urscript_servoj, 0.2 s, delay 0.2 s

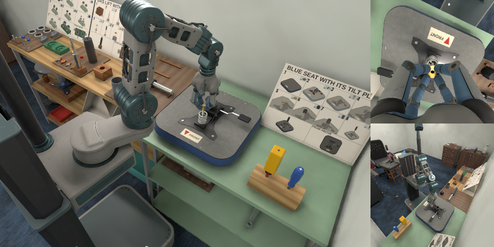R joints 20 -7 3 127 0 50 -88, 500 -126 179, 0 0 -100, 27 96 0, 19, tips 0 -18 157, 19 0 158, 0 20 158, -19 0 158. Torso joints 585. Base. Camera -169 -617 921, 52 46 -72, 68 -73 2
servoj([0.3549, -0.1241, 0.0551, 2.2121, 0.0059, 0.8785, -1.5325])
rq_move(225)
set_thumb([0.000, -0.018, 0.157])
set_index([0.019, 0.000, 0.158])
set_middle([0.000, 0.020, 0.158])
set_ring([-0.019, 0.000, 0.158])
set_torso([0.585])
set_base([0.000, 0.000, 0.0000])

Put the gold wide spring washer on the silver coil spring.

servoj([0.3556, -0.1254, 0.1010, 2.2385, 0.0059, 0.8063, -1.5322])
rq_move(248)
set_thumb([0.000, -0.016, 0.156])
set_index([0.012, 0.000, 0.154])
set_middle([0.000, 0.012, 0.154])
set_ring([-0.012, 0.000, 0.154])
set_base([0.000, 0.000, 0.0001])
